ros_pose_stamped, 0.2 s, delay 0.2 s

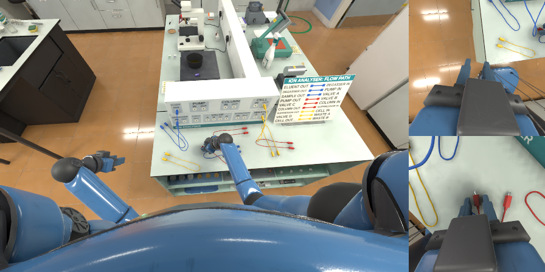R 508 -40 822, 29 42 -86, 82 -57 0, 28. L 377 359 1027, 47 -14 -87, -29 -96 0, 30. Base. Camera 97 -5 1670, 50 -4 -87, -8 -100 0
right_pose: {position: {x: 0.5080, y: -0.0397, z: 0.8217}, orientation: {x: -0.853, y: -0.448, z: -0.236, w: 0.123}}
right_gripper: {position: 0.0285}
left_pose: {position: {x: 0.3770, y: 0.3588, z: 1.0272}, orientation: {x: 0.956, y: -0.144, z: 0.254, w: 0.037}}
left_gripper: {position: 0.0295}
base: {forward: 0.0000, left: 0.0000, turn_left: 0.000}

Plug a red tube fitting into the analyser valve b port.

right_pose: {position: {x: 0.5085, y: -0.0393, z: 0.8184}, orientation: {x: -0.853, y: -0.448, z: -0.237, w: 0.122}}
right_gripper: {position: 0.0005}
left_pose: {position: {x: 0.3769, y: 0.3587, z: 1.0272}, orientation: {x: 0.956, y: -0.144, z: 0.254, w: 0.037}}
base: {forward: 0.0002, left: -0.0001, turn_left: 0.000}
